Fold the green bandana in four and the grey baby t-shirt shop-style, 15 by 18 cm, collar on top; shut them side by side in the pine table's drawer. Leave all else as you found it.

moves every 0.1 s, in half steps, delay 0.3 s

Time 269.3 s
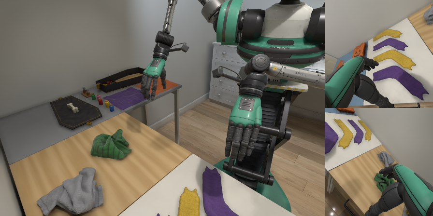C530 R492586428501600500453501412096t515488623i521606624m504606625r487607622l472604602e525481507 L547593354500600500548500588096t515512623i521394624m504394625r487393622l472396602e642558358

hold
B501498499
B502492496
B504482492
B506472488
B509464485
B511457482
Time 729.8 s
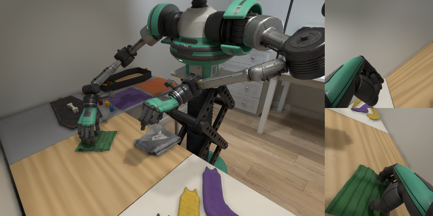C530 R416636418500600496499496400055t515512624i521582626m504582625r488582621l472584609e440571522 L479594375453582467568558546000t521456580i517453624m506456574r490460566l477462560e586534360

R500514500
R501514501
R501512501501500499500
R500508500
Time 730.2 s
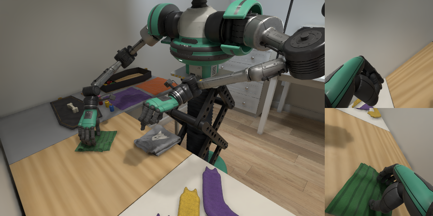C530 R416638418500600497499497400055t515512624i521582626m504582625r488582621l472584609e440572521 L479594375453582467568558546000t521456580i517453624m506456574r490460566l477462560e586534360

R500504500501500501500
R500504500
hold
hold
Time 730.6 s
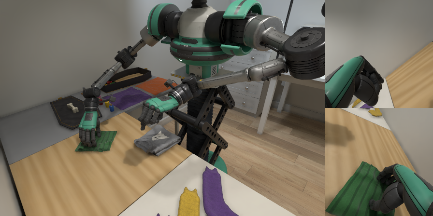C530 R416640418501600498499498400055t515512624i521582626m504582625r488582621l472584609e440573520 L479594375453582467568558546000t521456580i517453624m506456574r490460566l477462560e586534360

R503502503500502500500
R507502507500506500500
R511504511500510500500i500499500
R516504513500512500500e502494521
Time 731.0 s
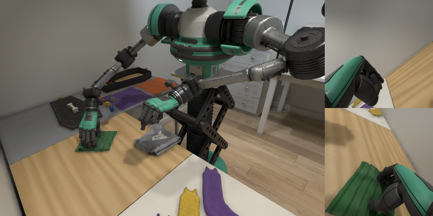C530 R416640418500600499499499400055t515511624i521582625m504582625r488582621l472584609e440573520 L479594375452582467568558546000t521456580i517453624m506456574r490460566l477462560e586534360

R521504515500516500500i501499500
R524504518499518499500
R526504520499518499500
R526504520500518500500
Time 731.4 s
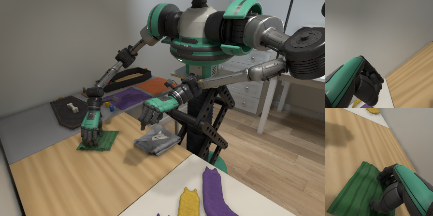C530 R418640420499600499492499400055t514512624i521582625m504582625r488582621l472584609e441573523 L479594375452582467568558546000t521456580i517453624m506456574r490460566l477462560e586534360

R526504520501518499500
R524504518500520500500t502499501i499500500
R524504518500520500500
R526504520500518500500
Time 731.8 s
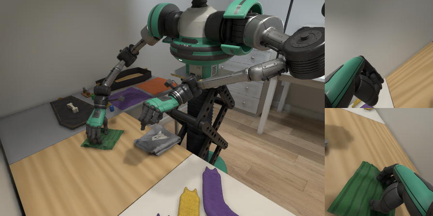C530 R423640423499600498480498402054t514513624i522581625m504582625r488582621l472584609e442573528 L479594375453582467568558546000t521456580i517453624m506456574r490460566l477462560e586534360

R526504520500518500500t502498500
R524504521500520500500t503498500
R526504520500520500500
R526504520500518500500t502498500
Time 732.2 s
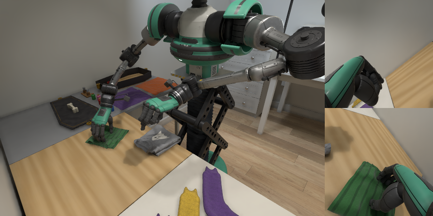C530 R427640427499600499467498405054t514513625i521582625m504582625r488582621l472584609e445574532 L479594375452582467568558546000t521456580i517453624m506456574r490460566l477462560e586534360

R524504518500518500500
R524504518500518500500t501497500
R524504518500520500500
R526504520499520499500e514506514
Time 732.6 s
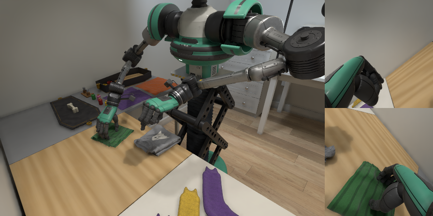C530 R432640430499600499455499411054t516513625i521582625m504582625r488582621l472584609e448576536 L479594375453582467568558546000t521456580i517453624m506456574r490460566l477462560e586534360

R526504520500520500500
R523504520500518500500
R526504520500518500500
R524504518500518500500
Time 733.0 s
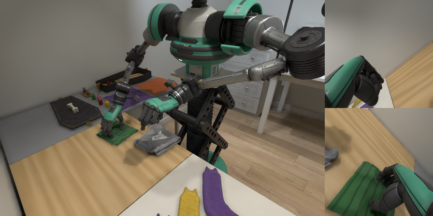C530 R436640434499600499444499417055t516512625i521582625m504582625r488582621l472584609e451578539 L479594375453582467568558546000t521456580i517453624m506456574r490460566l477462560e586534360

R523504517500518500500
R520504514500516500500
R516504513500512500500t500498500
R513504510500508500500
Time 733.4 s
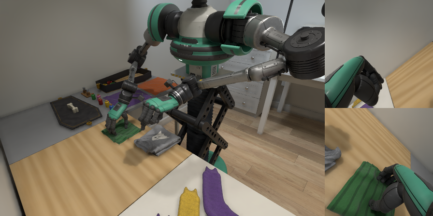C530 R441640437499600499434499425055t516512625i521582625m504582625r488582621l472584609e455579541 L479594375453582467568558546000t521456580i517453624m506456574r490460566l477462560e586534360

hold
hold
hold
R504504504
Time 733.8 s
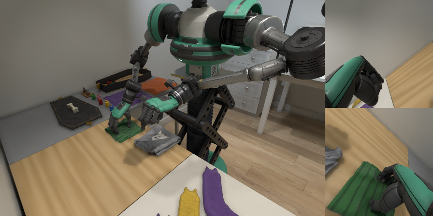C530 R443640439499600499429499430055t515512624i521582625m504582625r488582621l472584609e457581542 L479594375453582467568558546000t521456580i517453624m506456574r490460566l477462560e586534360

R507504507
R511504511
R514504514
R517502517
R519504518
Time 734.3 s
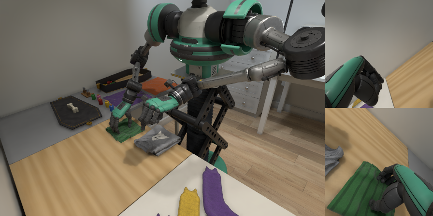C530 R444640440499600499429499430055t515512624i521582625m504582625r488582621l472584609e458581543 L479594375453582467568558546000t521456580i517453624m506456574r490460566l477462560e586534360

R520504517
R520502517
R521504518
R520504520
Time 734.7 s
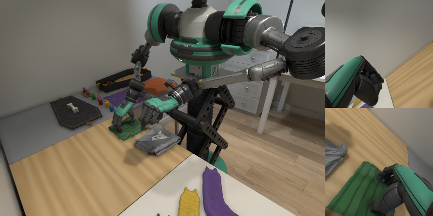C530 R447640443499600499429499430055t515512624i521582625m504582625r488582621l472584609e459580545 L479594375453582467568558546000t521456580i517453624m506456574r490460566l477462560e586534360

R520502520t500497500
R520502520
R520504517
R517502514
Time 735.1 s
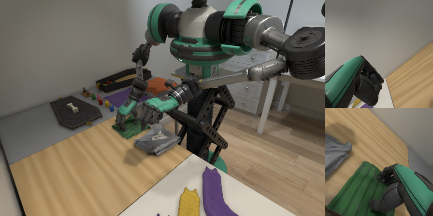C530 R451640446499600499428499430055t515512624i521582625m504582625r488582621l472584609e460579548 L479594375453582467568558546000t521456580i517453624m506456574r490460566l477462560e586534360

R513502510
R509502508
Rt500499500
hold
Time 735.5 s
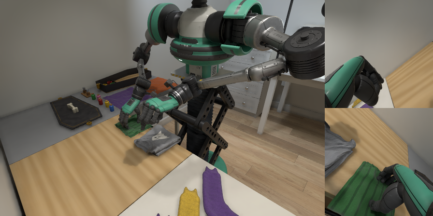C530 R455640449499600499428499430056t515511624i521582625m504582625r488582621l472584609e461578551 L479594375453582467568558546000t521456580i517453624m506456574r490460566l477462560e586534360

hold
R501500501t499499500
R501494501
R501486501
R500478500t500501500
R500472500
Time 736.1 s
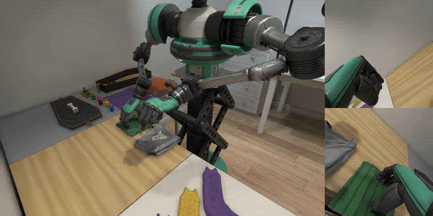C530 R455640449499600499428499430056t515511624i521582625m504582625r488582621l472584609e461577551 L479594375453582467568558546000t521456580i517453624m506456574r490460566l477462560e586534360

R497468500499500501500t500503500i500498500m500498500r500498500l500497500
R489462500493496507500t501504500m500499500
R479458502486492514500t501509500i500495500m500498500r500494500l500494500e479462521
R465456504482490519500t500504500m500496500r500496500l500495500
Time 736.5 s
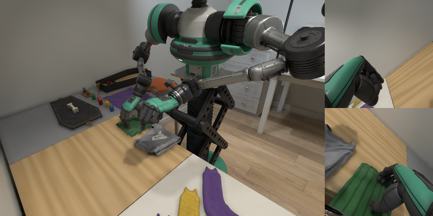C530 R455637450499600499428499430056t515511624i521582625m504582625r488582621l472584609e460576552 L479594375453582467568558546000t521456580i517453624m506456574r490460566l477462560e586534360

R453458505478490520500t500504500i500495500m500495500r500495500l500494500
R446464503478490520500t500503500i500495500m500495500r500496500
R448470499478490520500t499500500i500499500m500498500
R450478496479492519500t500506499i500497499m500498499r500498500
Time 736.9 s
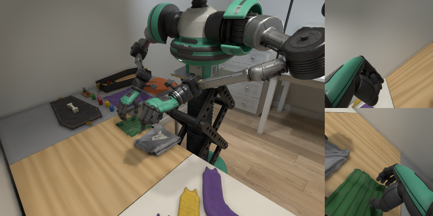C530 R451628450491599491432487428045t515518624i521577625m504579625r488577622l472578609e457570556 L479594375453582467568558546000t521456580i517453624m506456574r490460566l477462560e586534360

R456484496482492516500t500501500i500499500m500498500
R466490497486494511500t500504500i500497500m500499500
R476492499489496509500t501509499i500494500m500497500
R487498499t500499500i501500500m500499500
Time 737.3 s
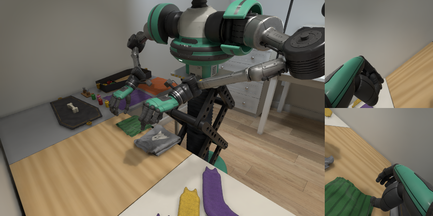C530 R440622449479595475440467427039t515520624i521573625m504575625r488573622l472575609e453560561 L479594375452582467568558546000t521456580i517453624m506456574r490460566l477462560e586534360

Ri500502500
hold
hold
hold
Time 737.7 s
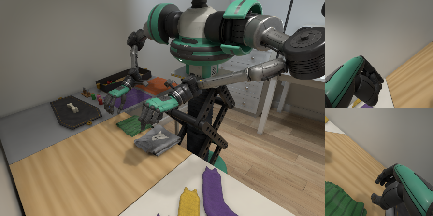C530 R435620448474591467444458428029t516527624i521569625m504572625r488573622l472575609e453557562 L479594375453582467568558546000t521456580i517453624m506456574r490460566l477462560e586534360

B498501500
R500498500 B492504500
B484509500
B474513499
B466518499
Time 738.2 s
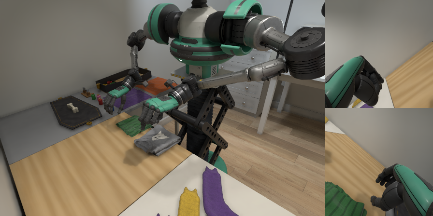C530 R435621448474591467444458428036t515521624i521572625m504572625r488573622l472575609e454557562 L479594375453582467568558546000t521456580i517453624m506456574r490460566l477462560e586534360

B459522499
B453525499
B449527498
B446528498
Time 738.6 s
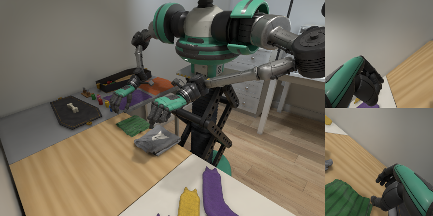C530 R444621451475591467444458428036t515521624i521572625m504572625r488573622l472575609e463557565 L488594378453582468568557546000t521456580i517453624m506456574r490460566l477462560e595534363

B444529499
B443529499
B445529499
B449528498
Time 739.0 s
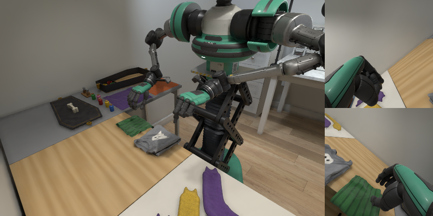C530 R466620458474591467444458429036t515521624i521572625m504572625r488573622l472575609e485557572 L510594385452582468568558545000t521456580i517453624m506456574r490460566l477462560e617534369

B453525499
B459522499
B466518499
B474514499
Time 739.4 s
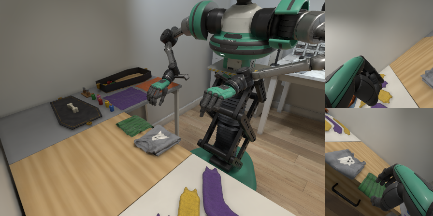C530 R490620466474591467444458429036t515521624i521572625m504572625r488573622l472575609e510557579 L534593392452582468568558545000t521456580i517453624m506456574r490460566l477462560e640534377

B482509499
B491504500
hold
hold
